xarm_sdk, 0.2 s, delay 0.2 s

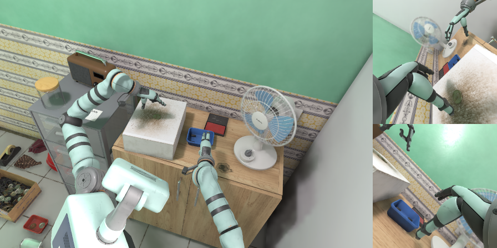R 641 202 128, 42 59 -70, 41 56 72, 81, tips 13 -11 103, 18 89 104, 3 90 105. L 513 441 204, 31 9 -95, -87 43 -24, 60, tips 13 11 103, 13 -88 104, 5 -37 62. Camera 181 -351 953, 39 60 -70, 88 -47 8
right.set_servo_cartesian([641.5, 202.4, 127.8, 134.1, -0.2, 144.3])
right.set_gripper_position(850)
right.move_thumb(12.8, -10.6, 103.2)
right.move_index(18.3, 88.7, 104.4)
right.move_middle(3.4, 89.5, 105.3)
left.set_servo_cartesian([512.8, 441.1, 204.3, -165.7, 12.4, -113.4])
left.set_gripper_position(634)
left.move_thumb(12.8, 10.5, 103.2)
left.move_index(13.3, -87.7, 104.3)
left.move_middle(5.1, -36.6, 62.0)

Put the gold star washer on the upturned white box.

finish()
